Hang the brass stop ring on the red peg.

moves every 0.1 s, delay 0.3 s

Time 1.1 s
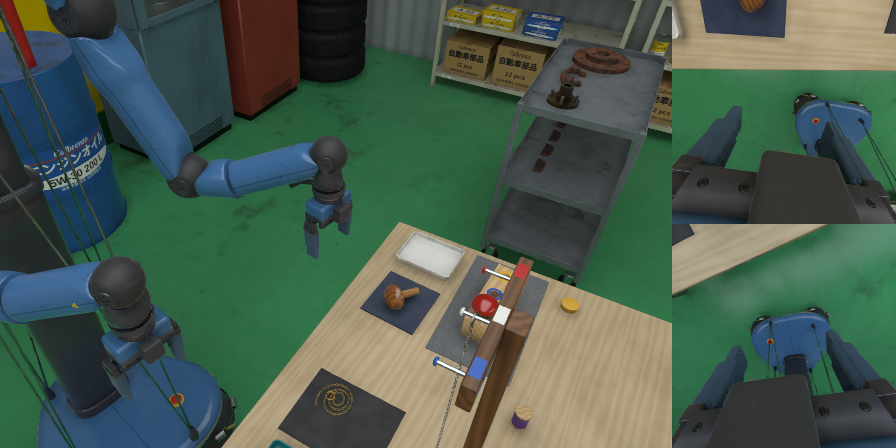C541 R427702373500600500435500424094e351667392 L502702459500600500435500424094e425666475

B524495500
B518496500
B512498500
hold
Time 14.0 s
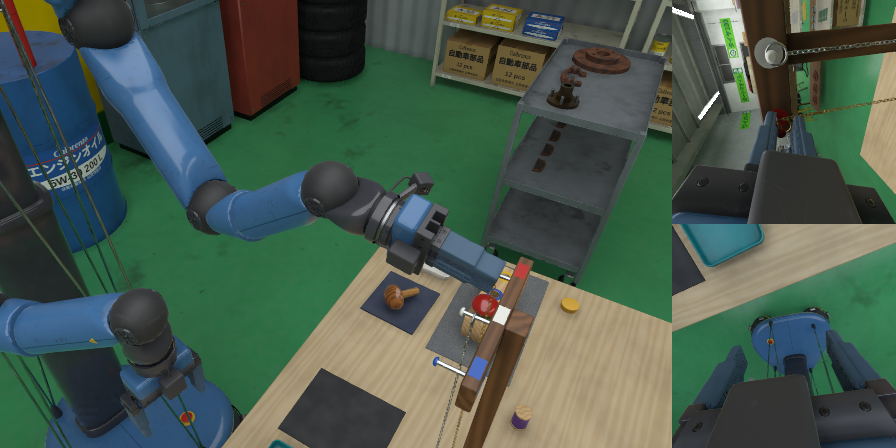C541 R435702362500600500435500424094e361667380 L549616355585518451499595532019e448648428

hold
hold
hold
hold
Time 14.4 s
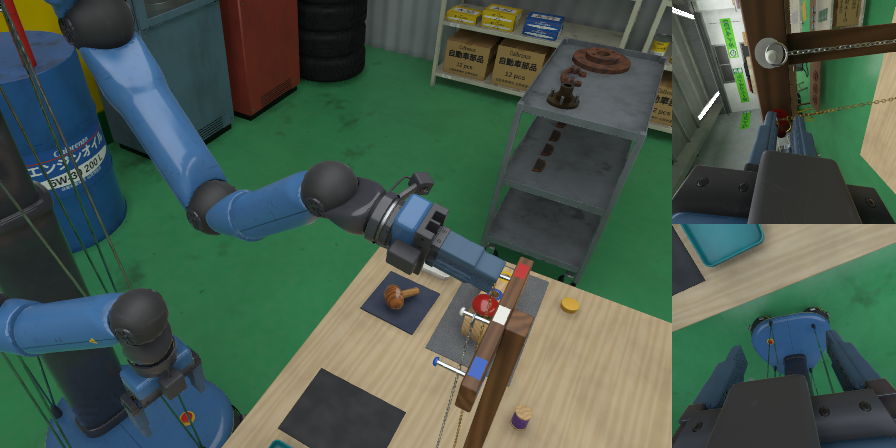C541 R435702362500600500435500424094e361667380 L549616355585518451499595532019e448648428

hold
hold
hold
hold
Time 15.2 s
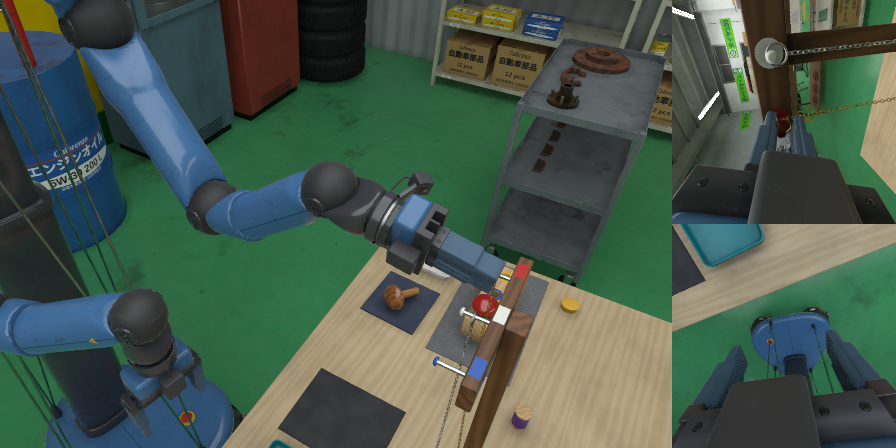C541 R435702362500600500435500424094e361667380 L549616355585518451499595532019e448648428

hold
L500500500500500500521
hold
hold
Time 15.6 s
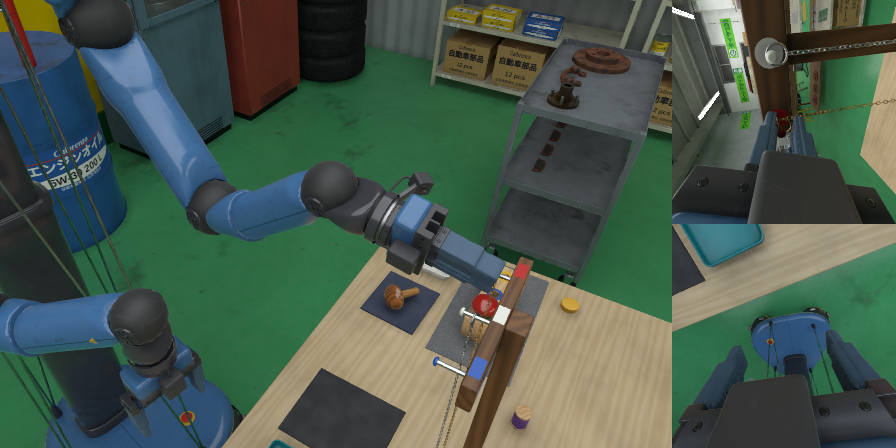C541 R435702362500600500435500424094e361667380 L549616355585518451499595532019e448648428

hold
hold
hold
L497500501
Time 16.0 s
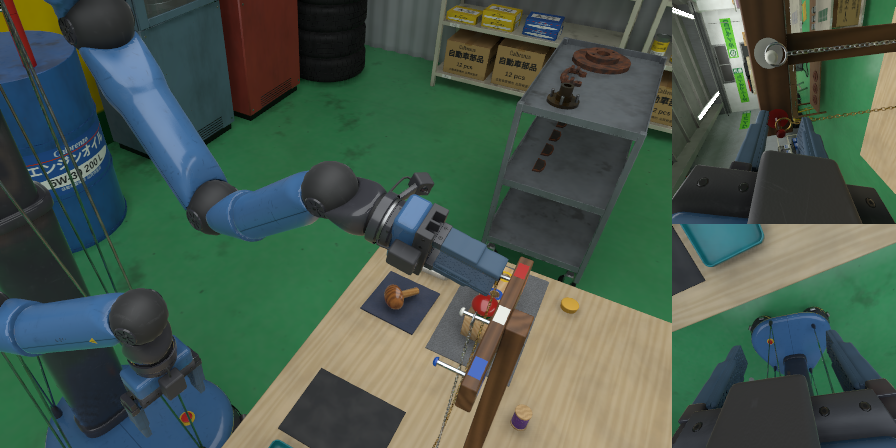C541 R435702362500600500435500424094e361667380 L550616355585518451499595532040e448648428

L492500504
L485499509500500500516
L475499515
L468500520500500500535
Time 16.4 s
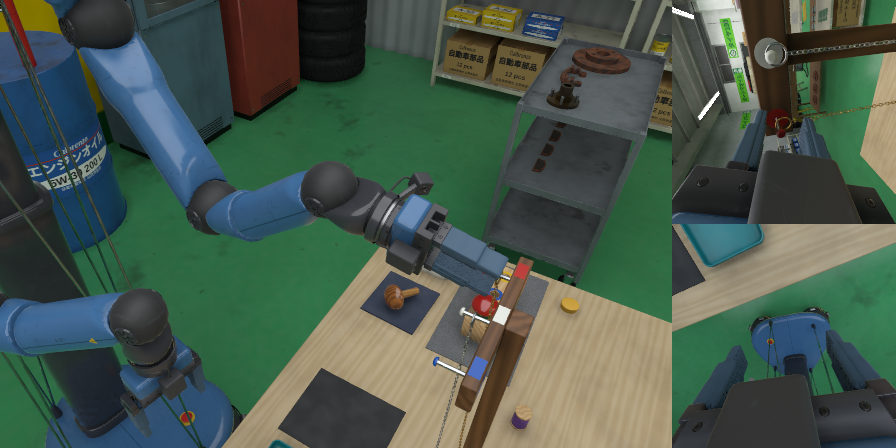C541 R435702362500600500435500424094e361667380 L548616356585518451499595532040e447649429

L464500523
L464499522500500500540
L469500518500500500530
L477500514
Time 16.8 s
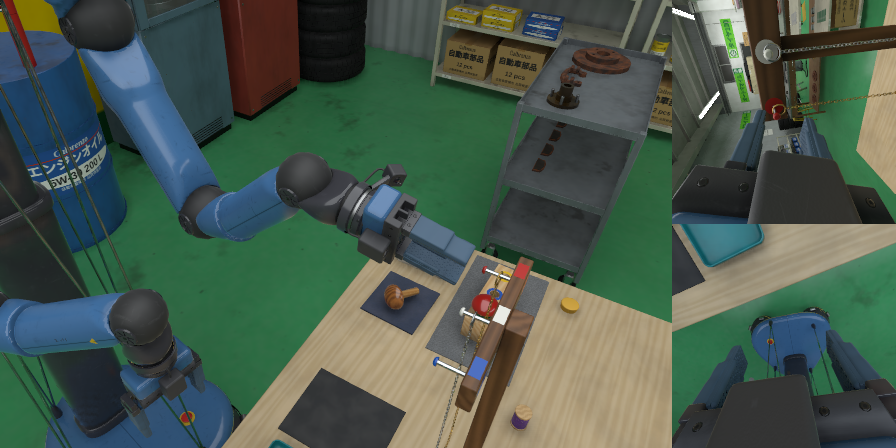C541 R435702362500600500435500424094e361667380 L535616364585518451499595532064e439657434

L487500509
L494501504
hold
hold
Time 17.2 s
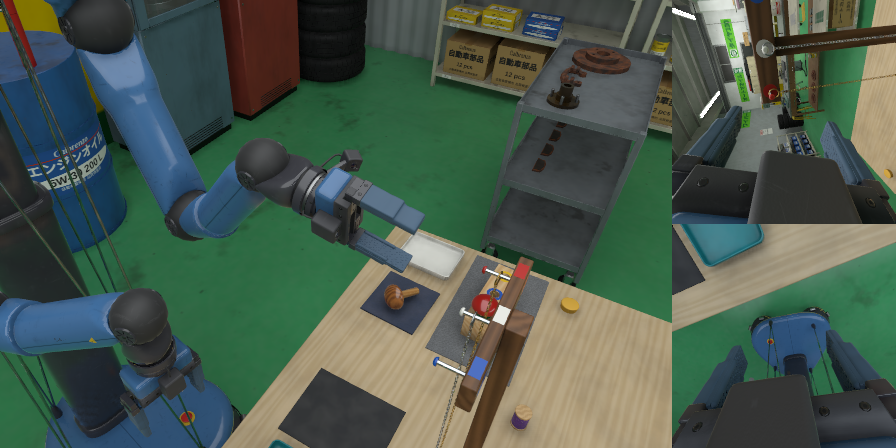C541 R435702363500600500435500424094e361667380 L524615370585518450499595532094e433661438

hold
hold
hold
hold
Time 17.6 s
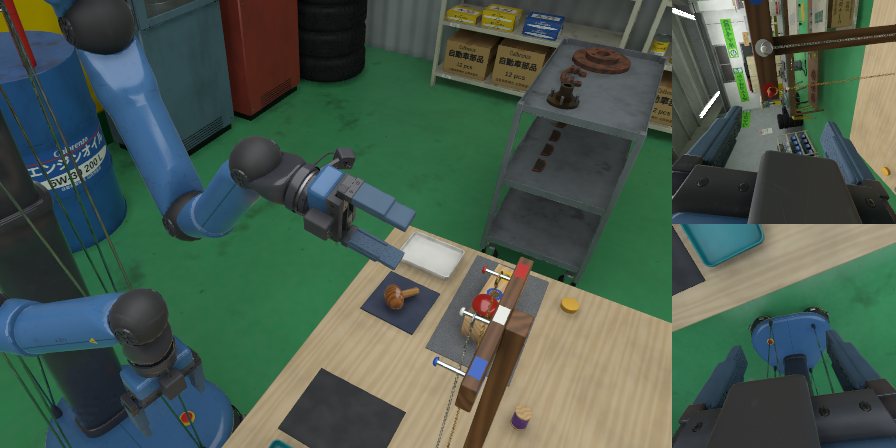C541 R435702362500600500435500424094e361667380 L524616371585518451499595532094e433662439

hold
hold
hold
hold
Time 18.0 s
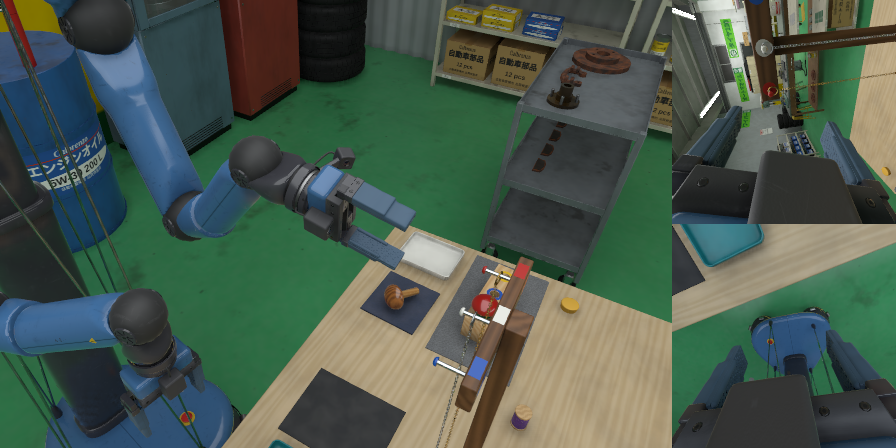C541 R435702362500600500435500424094e361667380 L524616371585518451499595532094e433662439

hold
hold
hold
hold
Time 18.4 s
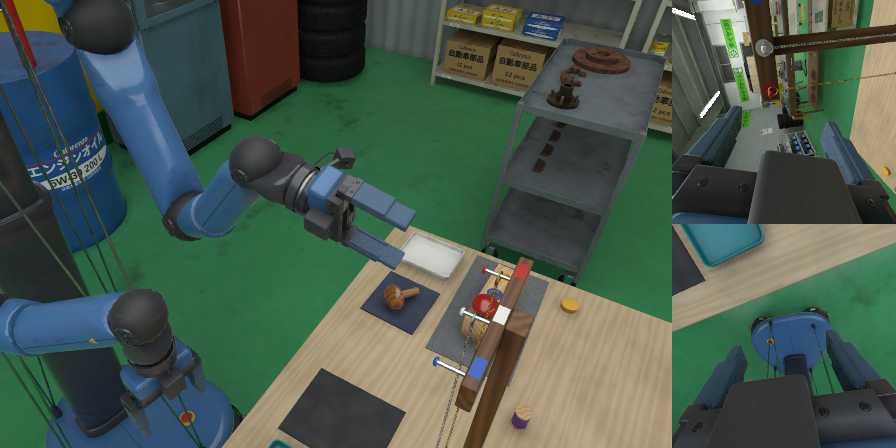C541 R435702362500600500435500424094e361667380 L524616371585518451499595532094e433662439

hold
hold
hold
hold
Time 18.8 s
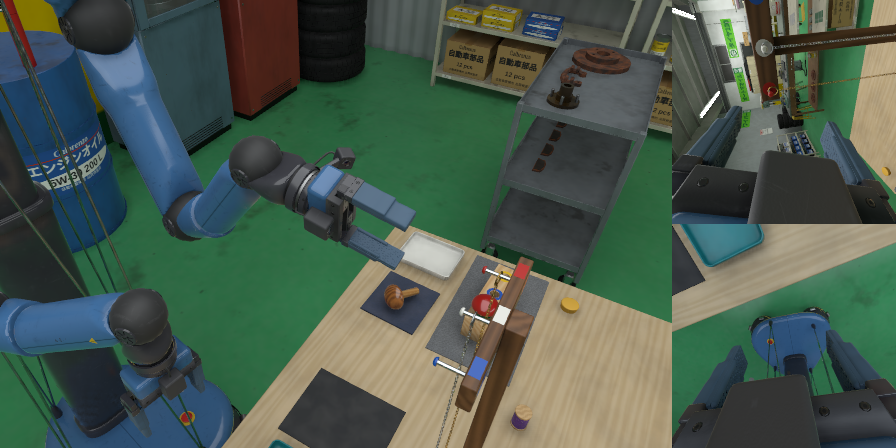C541 R435702362500600500435500424094e361667380 L524616371585518451499595532094e433662439

hold
hold
hold
hold
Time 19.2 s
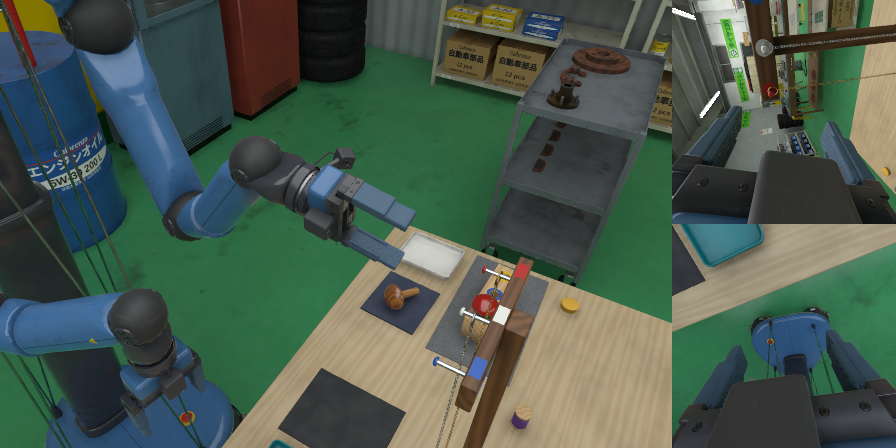C541 R435702362500600500435500424094e361667380 L524616371585518451499595532094e433662439

hold
hold
hold
hold
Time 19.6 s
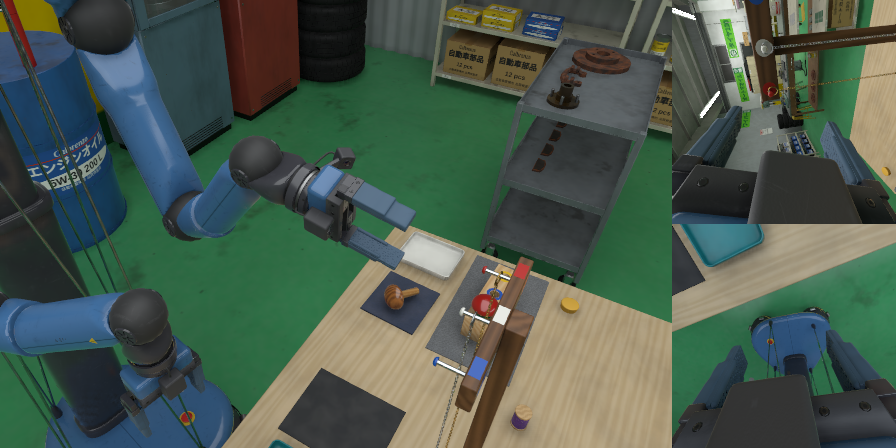C541 R435702362500600500435500424094e361667380 L524616371585518451499595532094e433662439

hold
hold
hold
hold
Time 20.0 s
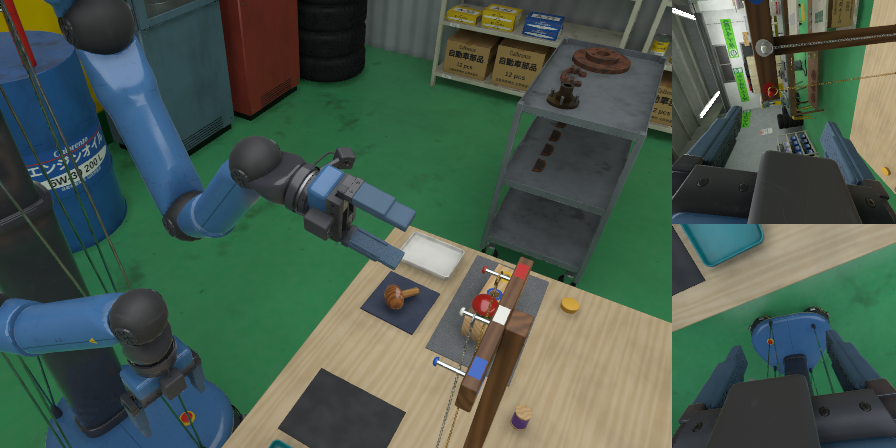C541 R435702362500600500435500424094e361667380 L524616371585518451499595532094e433662439

done
